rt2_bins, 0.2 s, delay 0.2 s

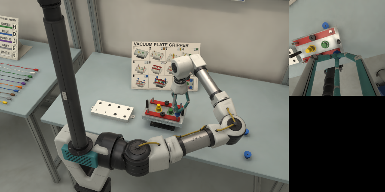R 502 -256 159, 0 0 -100, -73 -68 0, 0, tips 0 -3 199, 4 3 199, -4 3 199. Base. Camera -538 -441 1246, 69 24 -68, 31 -95 -2

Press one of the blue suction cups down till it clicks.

0 128 128 132 128 128 128 183 128 128 128 128 128 128 128 128 128 128 128 128
